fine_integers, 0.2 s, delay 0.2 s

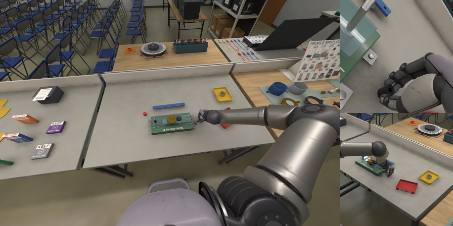R 480 -263 821, 0 0 -100, 99 -12 0, 9, tips 12 25 104, 20 47 106, 6 46 105, -9 36 47. Base. Head -8 55. Camera 123 -12 1450, 57 -8 -82, -14 -99 0
48044,-26255,82132,23513,20789,-5,901,1193,2509,10416,1985,4721,10551,555,4619,10521,-854,3626,4742,0,0,0,-1380,9595

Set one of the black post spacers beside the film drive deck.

48073,-26247,81954,23509,20775,19,1545,1178,2115,10455,2003,5079,10583,555,5057,10550,-852,3471,4788,-4,-21,-1,-1366,9576
